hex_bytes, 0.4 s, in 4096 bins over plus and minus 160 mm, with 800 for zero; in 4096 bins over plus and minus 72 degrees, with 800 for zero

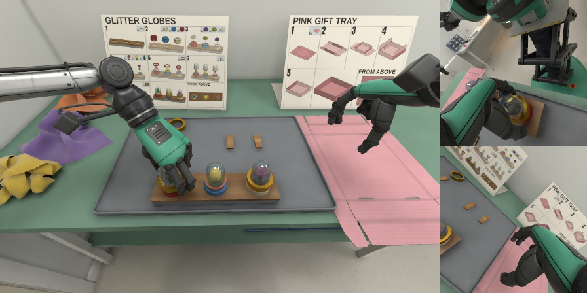R 259 253 273, 0 100 0, -19 0 98, 69, tips 15 5 124, 24 89 125, 6 89 126, -10 40 66, -22 40 59. L -109 349 228, 0 100 1, -78 0 63, 69, tips 15 -4 125, 23 -89 125, 6 -89 125, -10 -40 66, -21 -39 59. Base. Head 0 35. Camera 417, 0 74 68, 100 0 0

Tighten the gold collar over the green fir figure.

8008008008008008004758008008008008008008008008008008008008008008008048098037EF7FE32245F800800800800800800800800800800800800800800800800800800800800
